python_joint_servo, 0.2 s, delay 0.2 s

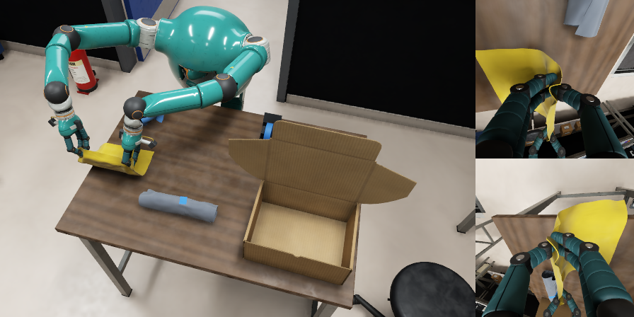R joints 132 73 -95 76 -70 73 31, 662 -269 108, 26 17 -95, -97 4 -26, 0, tips 0 -2 145, 12 2 146, -12 5 147. L joints 133 26 -81 51 -82 77 56, 661 -85 108, 26 -20 -94, 96 5 26, 0, tips 0 0 143, 12 -4 148, -12 -5 147. Torso joints 351. Base. Camera 1321 470 1184, -58 -15 -80, -25 97 1
right.servo_j([2.302, 1.272, -1.655, 1.328, -1.222, 1.269, 0.536])
right.gripper.move(0.000)
right.move_thumb(0.000, -0.002, 0.145)
right.move_index(0.012, 0.002, 0.146)
right.move_middle(-0.012, 0.005, 0.147)
left.servo_j([2.318, 0.451, -1.408, 0.892, -1.437, 1.349, 0.977])
left.gripper.move(0.000)
left.move_thumb(0.000, 0.000, 0.143)
left.move_index(0.012, -0.004, 0.148)
left.move_middle(-0.012, -0.005, 0.147)
torso.move(0.351)
base.move(0.000, 0.000, 0.000)

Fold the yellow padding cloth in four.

right.servo_j([2.249, 1.212, -1.646, 1.236, -1.256, 1.181, 0.509])
right.move_thumb(0.000, 0.024, 0.128)
right.move_index(0.012, -0.019, 0.135)
right.move_middle(-0.012, -0.016, 0.135)
left.servo_j([2.293, 0.379, -1.429, 0.740, -1.483, 1.280, 0.902])
left.move_thumb(0.000, -0.021, 0.129)
left.move_index(0.012, 0.019, 0.135)
left.move_middle(-0.012, 0.015, 0.136)
